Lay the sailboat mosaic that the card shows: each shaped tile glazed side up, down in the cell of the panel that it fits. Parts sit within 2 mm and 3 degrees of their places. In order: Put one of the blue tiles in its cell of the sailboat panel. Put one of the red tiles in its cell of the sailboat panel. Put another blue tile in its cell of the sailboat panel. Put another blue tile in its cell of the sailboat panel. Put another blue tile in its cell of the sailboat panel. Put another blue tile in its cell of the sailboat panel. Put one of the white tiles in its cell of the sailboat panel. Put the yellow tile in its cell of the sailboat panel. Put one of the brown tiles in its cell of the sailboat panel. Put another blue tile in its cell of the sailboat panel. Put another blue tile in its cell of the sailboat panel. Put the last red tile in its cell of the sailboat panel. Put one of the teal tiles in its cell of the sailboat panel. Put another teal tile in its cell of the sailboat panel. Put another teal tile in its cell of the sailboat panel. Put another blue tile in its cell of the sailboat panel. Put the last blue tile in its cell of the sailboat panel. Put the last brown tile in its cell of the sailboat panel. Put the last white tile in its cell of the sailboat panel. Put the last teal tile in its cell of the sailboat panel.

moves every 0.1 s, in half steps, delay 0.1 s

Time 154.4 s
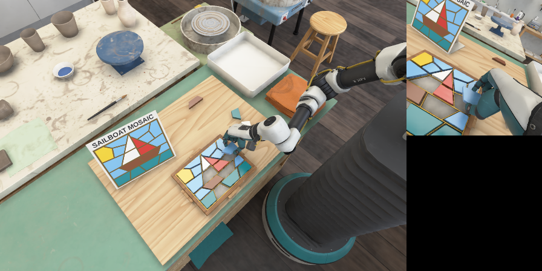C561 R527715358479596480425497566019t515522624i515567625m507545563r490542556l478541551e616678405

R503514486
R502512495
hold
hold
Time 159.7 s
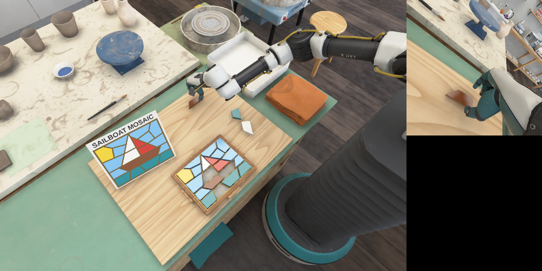C561 R492716427498600502433497574030t515516624i515577626m507544574r490540566l479539560e588644422

R495538489t500505500i500493500
R499530492t500505500i500493500
R503516497t500504500i500493500
R504506498t500504500i500493500
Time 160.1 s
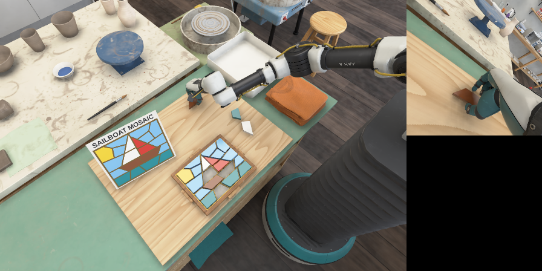C561 R491724425498600502433498574019t515522625i515568626m507544574r490540566l479539560e588654414

Rt500505500i500498499
R504498498t500501500i500496499
Rt500507499i501491498m500500499r500501499l500500499
Rt501511497i502485496m500500497r500500497l501500497
Rt501515496i502483495
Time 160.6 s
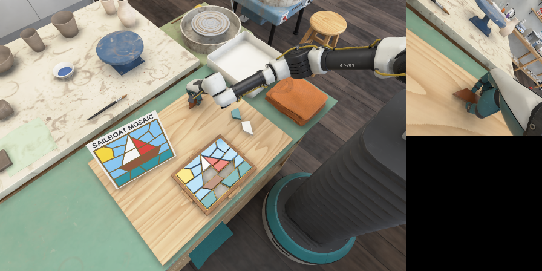C561 R491724425498600502433497574015t515524625i515564626m507544574r490540565l479539559e588655413

R504494498m500500497r500500497
R504484498t501516496i503484495m500500497r500500497l501500497
R502474499m500500497
R502462499m500500497r500500497
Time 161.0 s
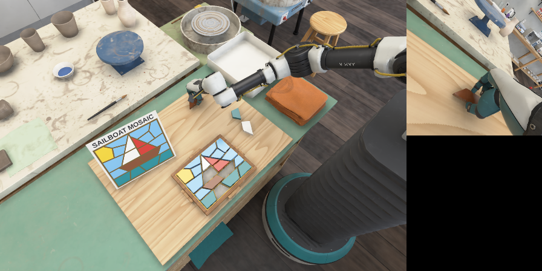C561 R491723425498600502433497574015t515524624i515563626m507544570r491540561l480539556e588655414

R500458496500496500500m500500497r500500497l500500498
R492462477500478500500
R484472457500458500500m500500497r499501498l500501498
R481482434500436500500
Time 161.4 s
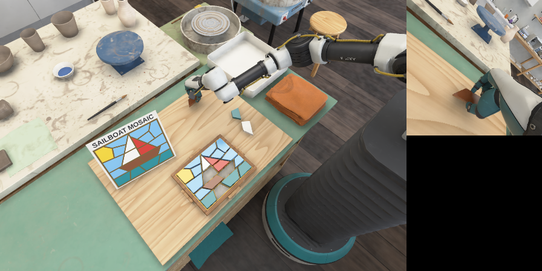C561 R489716422498600502425497566014t515524624i516563626m507544567r491540558l479539553e588648419

R482490416500420500500m500500497r499501499l500501499
R488490407500416500500
R498490403500416500500t502516496m500501498r500501499l500501499
R510490407498420501500
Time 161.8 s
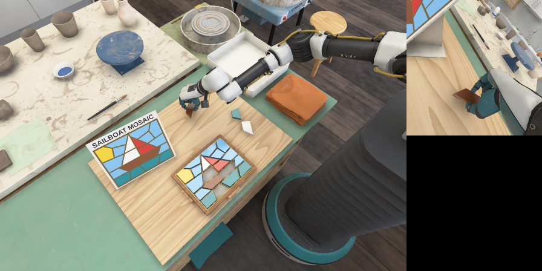C561 R486715405498600501401498516014t515524624i516563626m507544563r490541557l479540552e587644421

R517490408498422501500
R524490414498426501500r500501499l500501499
R528490414498428501500
R534490418500430500500
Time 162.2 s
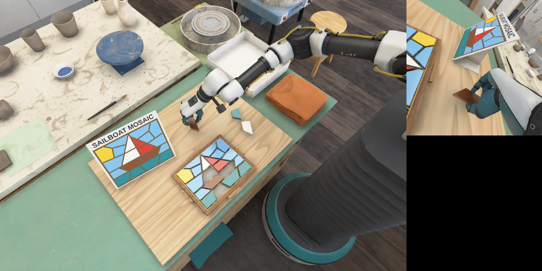C561 R489714387497600499408497462015t515524624i516563626m507545563r490542556l478542551e586641422

R540490420500432500500
R546492419500430500500
R550492420499426498500
R555494420499422498500
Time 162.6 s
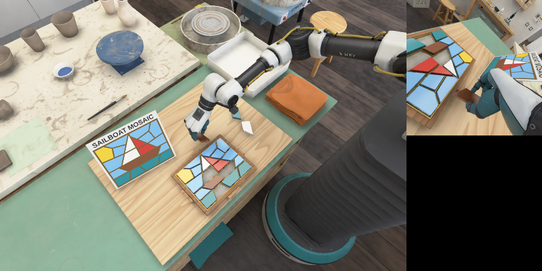C561 R498713370498600499438497422015t515524624i516563626m507545563r490542556l478542551e584641420

R559494420497420499500
R565496422497416499500
R564498427499414498500
R564500431501412497500
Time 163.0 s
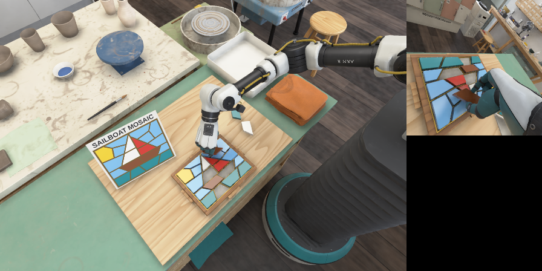C561 R510712354499600497492497400015t515524624i516563626m507545563r490542556l478542551e582649413

R560502437501412497500
R551504446499420498500
R542506456499432498500t503516496r500501500
R530508470501448497500
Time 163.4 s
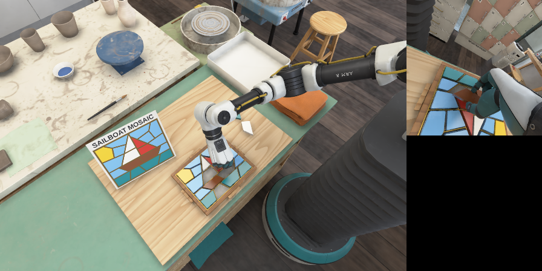C561 R521714342501600497549497413015t515525624i516563626m507545563r490542556l478542551e579660395

R521508482501464497500
R511510491502482499500
R506512498
hold
